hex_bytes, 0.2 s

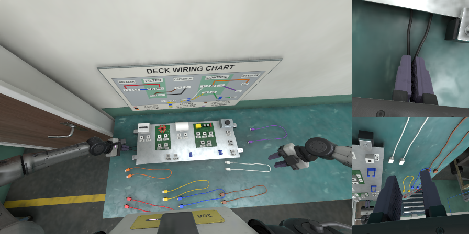R 482 610 8, -44 87 -24, 48 0 -88, 28. L -311 747 81, 49 87 2, 5 0 -100, 4. Base. Head -4 69. Camera 766, 0 93 36, 100 0 0

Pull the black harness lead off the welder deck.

800800800800800800B2A75C7EC7A380D7F67E7FFF800800800800800
